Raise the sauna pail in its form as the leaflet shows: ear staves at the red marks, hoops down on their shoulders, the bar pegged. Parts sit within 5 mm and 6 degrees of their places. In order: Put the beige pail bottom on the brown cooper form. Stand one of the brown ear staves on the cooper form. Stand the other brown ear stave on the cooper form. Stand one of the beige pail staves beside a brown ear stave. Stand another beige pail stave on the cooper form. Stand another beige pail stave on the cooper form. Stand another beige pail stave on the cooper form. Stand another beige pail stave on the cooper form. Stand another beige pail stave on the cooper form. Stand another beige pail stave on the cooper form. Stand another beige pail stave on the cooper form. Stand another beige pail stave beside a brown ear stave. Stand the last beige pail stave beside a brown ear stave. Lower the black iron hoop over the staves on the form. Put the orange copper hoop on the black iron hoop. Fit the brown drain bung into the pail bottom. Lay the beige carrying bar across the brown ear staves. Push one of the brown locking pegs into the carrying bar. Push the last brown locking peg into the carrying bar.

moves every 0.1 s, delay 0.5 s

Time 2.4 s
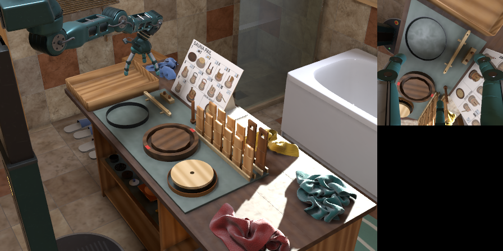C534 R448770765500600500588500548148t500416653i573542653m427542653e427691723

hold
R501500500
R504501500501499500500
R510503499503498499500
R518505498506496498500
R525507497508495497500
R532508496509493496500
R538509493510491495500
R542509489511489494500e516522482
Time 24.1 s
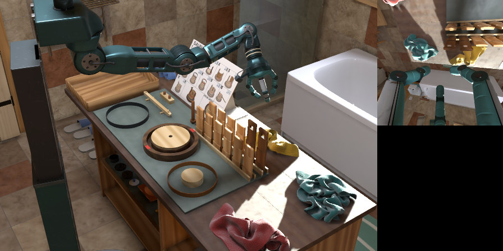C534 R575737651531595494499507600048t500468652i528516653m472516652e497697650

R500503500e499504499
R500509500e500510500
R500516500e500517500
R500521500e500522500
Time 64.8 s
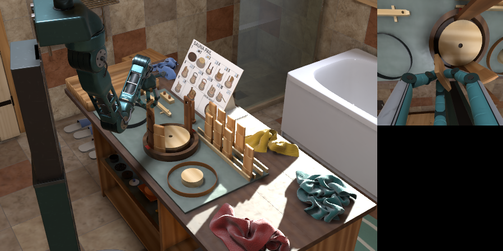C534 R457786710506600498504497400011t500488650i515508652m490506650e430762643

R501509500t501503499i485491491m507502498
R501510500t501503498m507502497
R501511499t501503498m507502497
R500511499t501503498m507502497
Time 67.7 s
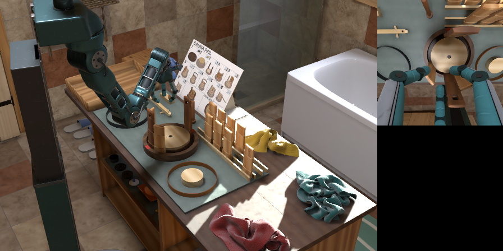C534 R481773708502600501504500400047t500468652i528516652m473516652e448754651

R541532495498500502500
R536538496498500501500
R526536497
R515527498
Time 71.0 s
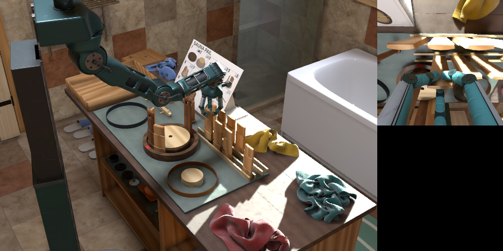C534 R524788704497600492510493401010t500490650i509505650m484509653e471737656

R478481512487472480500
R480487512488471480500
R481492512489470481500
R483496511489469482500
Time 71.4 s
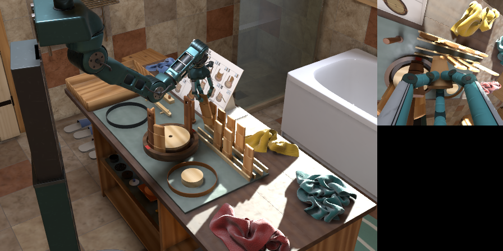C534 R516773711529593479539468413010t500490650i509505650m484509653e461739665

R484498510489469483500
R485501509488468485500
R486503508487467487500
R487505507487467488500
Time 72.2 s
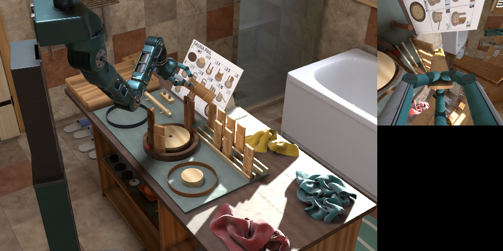C534 R501764721582557507557420481009t500490650i509505650m484509653e439752662

R487507502483467492500
R487508501483467493500
R487508501483467493500
R487508501483467493500
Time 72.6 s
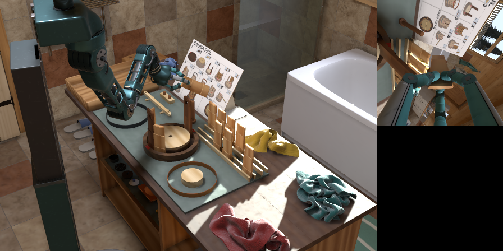C534 R495767724578548540540413527009t500490650i509505650m484509653e434757654

R486508501482467493500
R486508499482468494500
R487508499481468494500
R488508499481468494500
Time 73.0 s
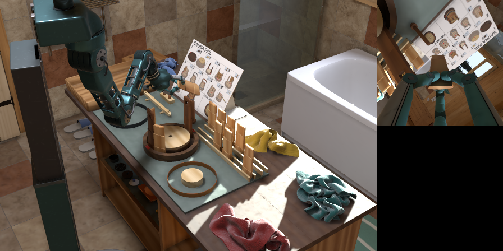C534 R489770726561552559513419557009t500490650i509505650m484509653e432759650

R487509498481468494500
R487508498481468494500
R487508498481468494500
R487509497481468494500
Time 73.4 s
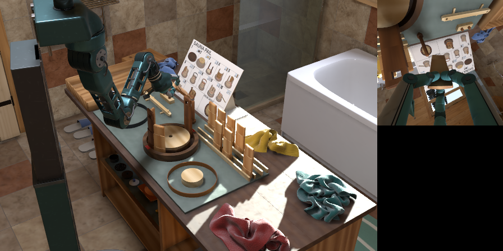C534 R483773726536564568475437573009t500490650i509505650m484509653e433759649

R487509497481468494500
R487508497480468494500
R487508497480468494500
R488508497481469495500
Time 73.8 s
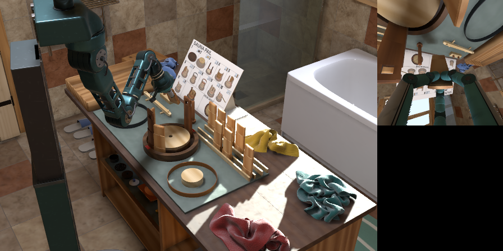C534 R477777725512580559436461566009t500490650i509505650m484509653e434758652

R488508497483471495500
R491505498486476496500
R493504498490483497500
R496502498494490498500
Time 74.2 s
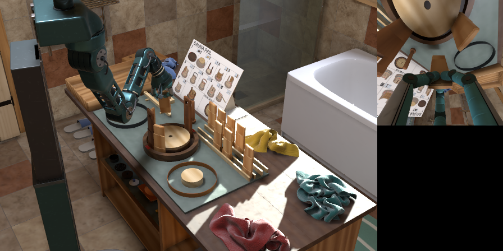C534 R471781723497593536409483537009t500490650i509505650m484509653e434756656

R498502499497495499500
hold
R500500500
hold
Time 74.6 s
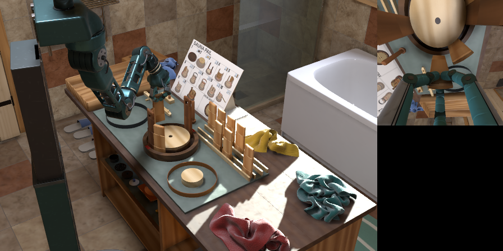C534 R467784721495599512400494503009t500490650i509505650m484509653e432755659

hold
R503502495500499503500
R506504491500498506500
R507507490
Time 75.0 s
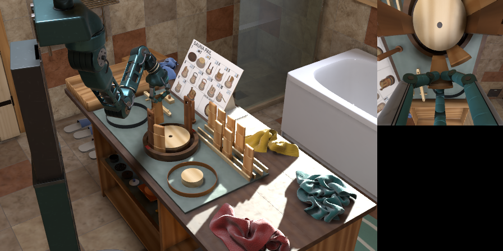C534 R466785721496600507400496496009t500490650i509505650m484509653e432755659

R505508493
R503508496
R501508498
R500509499
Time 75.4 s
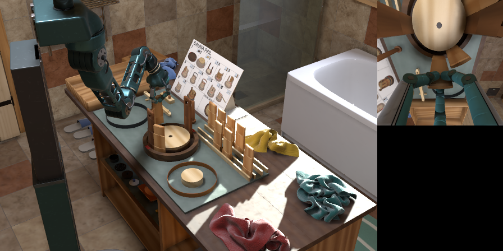C534 R467786719491599507400492495009t500490650i509505650m484509653e433755658

R500510499
R501511499
R501512499
R500510499
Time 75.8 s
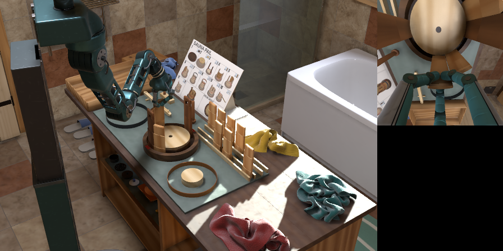C534 R469790717490599507401490494009t500490650i509505650m484509653e433757656

R500506499
R500503500
hold
hold
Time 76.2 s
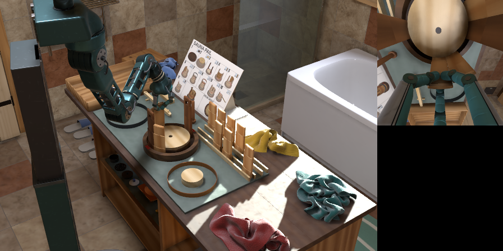C534 R469794717490599507401490494009t500490650i509505650m484509653e433757654

Rt500504498i494496496m515491492
Rt500498500i499500499m509495495
Rt500486502i511506502m497502498
R500500500t500479503i519511503m489506500
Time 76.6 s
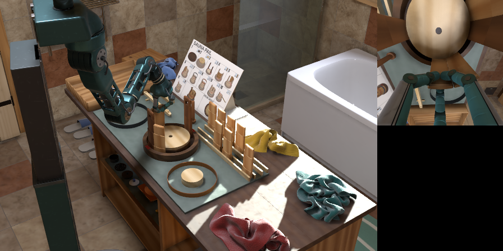C534 R469796716490599508401491494009t500490649i508505649m484509653e433758654

R500491500t500480502i519511503m488507500
R500481500t500489501
R502475501500499500500t500497500i505503500
R505473504500498500500m499501500
R514475511500496499500
R524479517499494498500
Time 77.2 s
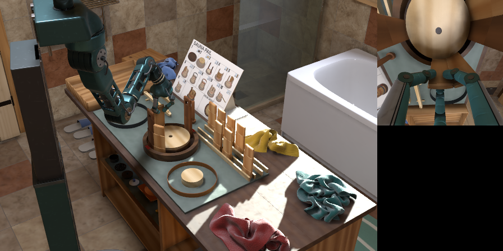C534 R469796716490599507401490494034t500474652i521512652m478513652e433758654

R535482524499491496500i499500500
R543483528499489495500
R548485527499487495500
R549489523500487495500
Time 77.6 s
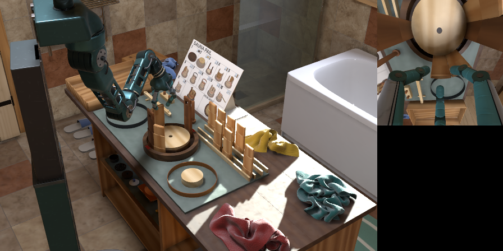C534 R470785718490599507401491492049t500468652i529516652m472516652e436755659

R547495514500488496500
R544502505500489496500
R546510495500489496500
R548516488500489496500
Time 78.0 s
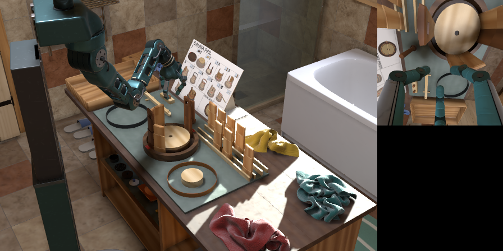C534 R486778728495600504402496479048t500468652i528516652m472516652e445745669

R546521483500489496500
R540523482501490496500
R530521485501493496500
R519516489501496497500
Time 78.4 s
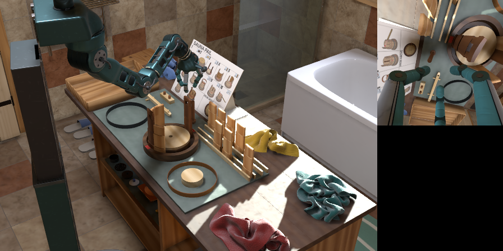C534 R505777733499600503408500462048t500468652i528516652m472516652e455737672

R509511494
R503506497500499499500
R500503499
hold
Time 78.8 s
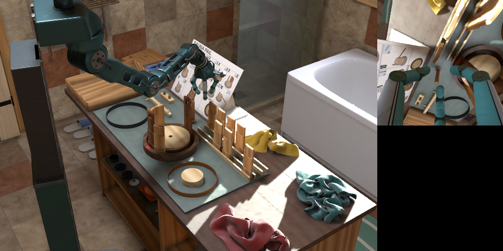C534 R524785727504600503414505449048t500468652i528516652m472516652e462736667

R500500500
hold
R500501500t500502500i498499500m502499500
R500510500t500508500i494496500m507496500
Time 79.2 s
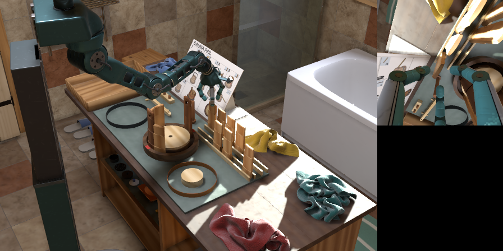C534 R527789725506600503416507446048t500468652i528516652m472516652e463737666

R500519501500501501500t500511500i491495500m510494500
R501523501t500512500i490494500m510494500
R501520501t500511500i490494500m510494500
R501512500t500502499i497499499m503498499
Rt500506498i493496497m508496497
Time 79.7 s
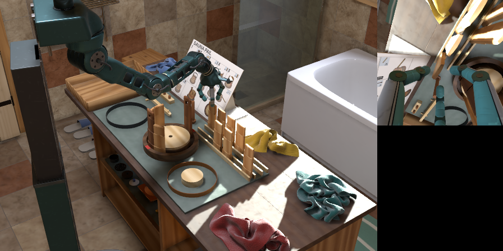C534 R527790725506600503416507446046t500469652i527516652m473516652e463737666

Rt500509496i489494494m511493494
Rt500511496i488493494m513493494
Rt500511495m510494495
Ri494496497m507496496
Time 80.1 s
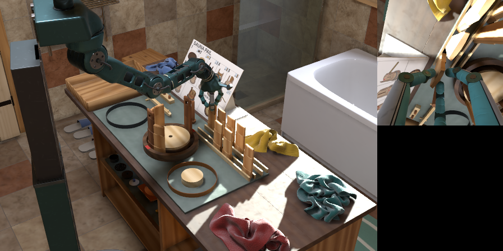C534 R528798725505600503415506447019t500483652i516509652m484509653e464736667

Rm506496497
R500498500i495496498m505496497
R500489500i495496498m505496497
R498478500i496496497m505495496
